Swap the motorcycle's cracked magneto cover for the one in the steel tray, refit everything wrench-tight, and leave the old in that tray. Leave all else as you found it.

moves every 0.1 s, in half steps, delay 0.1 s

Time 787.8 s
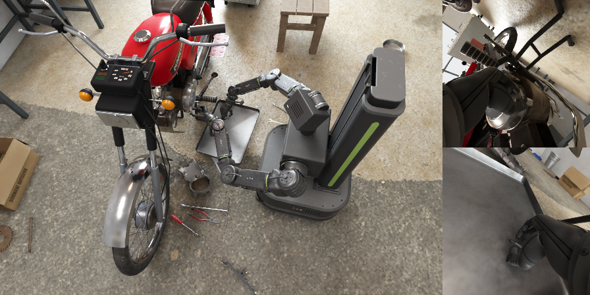C562 R483889510509599488419501442009t515524590i515555591m505536562r492533556l482533550e555805513 L437821477402495521480482404012t513479605i513444605m506464558r492466552l482467546e492811373

Lr499500503l500500503
Lm499500502
hold
R500500500 Lm500500502
R500502500 Lm500500502
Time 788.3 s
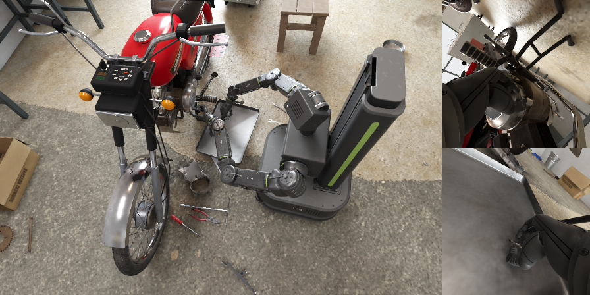C562 R483889510509599488419501442009t515524590i515555591m505536562r492533556l482533550e555805513 L437821477402495521480482404012t512478605i513443605m505464560r491467555l482467550e492811373

R501502498
R501502498
hold
hold
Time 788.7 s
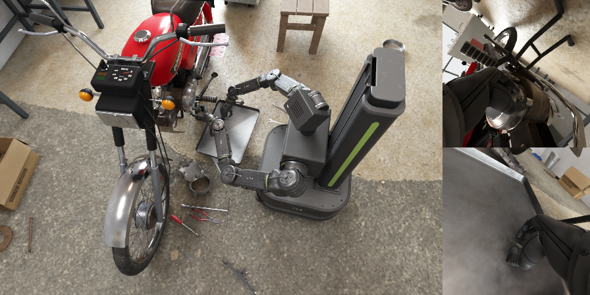C562 R483890510509599488419501442009t515524590i515555591m505536562r492533556l482533550e555805513 L437821477402495521480482404012t512478605i513443605m505464562r491467555l482467550e492811373

hold
Rt500505501i500496501
R500500500
Ri500496500
Ri500495500
Ri500495500
